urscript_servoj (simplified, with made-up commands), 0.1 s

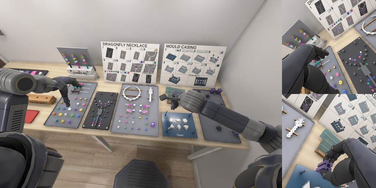R joints 53 63 -98 117 28 -82 71, 455 -152 128, 1 0 -100, 100 -9 1, 17, tips 15 30 124, 24 62 126, 6 62 126, -10 42 56, -22 42 51. L joints 89 54 -61 119 58 -92 9, 403 369 229, 0 0 -100, -100 0 0, 96, tips 15 12 123, 21 -106 124, 4 -106 125, -13 -107 122, -28 -104 102. Torso joints 659. Base. Camera 107 7 663, 60 5 -80, 9 -100 0
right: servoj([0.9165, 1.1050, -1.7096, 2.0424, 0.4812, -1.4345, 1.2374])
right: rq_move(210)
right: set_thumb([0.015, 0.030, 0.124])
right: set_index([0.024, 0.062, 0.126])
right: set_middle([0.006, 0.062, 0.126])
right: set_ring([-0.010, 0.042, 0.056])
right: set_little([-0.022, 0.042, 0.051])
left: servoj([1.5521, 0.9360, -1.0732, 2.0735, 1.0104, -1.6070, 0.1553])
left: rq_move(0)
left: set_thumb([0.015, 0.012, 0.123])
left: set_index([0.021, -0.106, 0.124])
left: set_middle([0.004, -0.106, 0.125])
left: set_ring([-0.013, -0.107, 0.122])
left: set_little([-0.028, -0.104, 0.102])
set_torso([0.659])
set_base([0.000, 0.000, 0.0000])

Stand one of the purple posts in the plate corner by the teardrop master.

right: servoj([0.8491, 1.0945, -1.7049, 2.0583, 0.4867, -1.4524, 1.2377])
right: rq_move(250)
right: set_thumb([0.016, 0.044, 0.120])
right: set_index([0.023, 0.055, 0.124])
right: set_middle([0.006, 0.055, 0.122])
right: set_little([-0.021, 0.041, 0.052])
set_base([0.000, 0.000, 0.0004])
